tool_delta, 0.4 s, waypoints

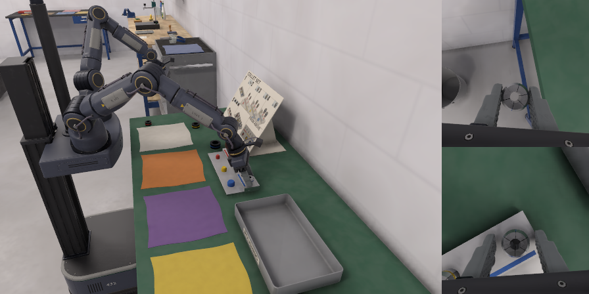R 108 692 930, 37 93 -6, -15 0 -99, 48. L -276 611 1695, 49 87 0, 2 -1 -100, 32. Base. Camera 1596, 0 51 86, 100 0 0

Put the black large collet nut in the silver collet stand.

R506495467500499499500 L500500500500500500468 B500500500
